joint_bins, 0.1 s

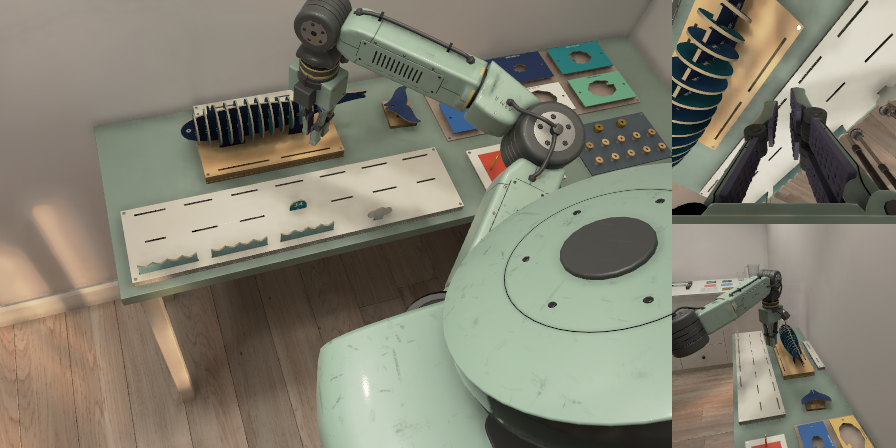R joints 52 106 -80 99 107 -97 -77, 721 1 124, 1 -1 -100, -80 -61 0, 12. Torso joints 556. Base. Camera 48 266 971, 47 -24 -85, -31 -94 9

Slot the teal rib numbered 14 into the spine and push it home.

131 128 127 142 128 134 161 26 128 128 128 128
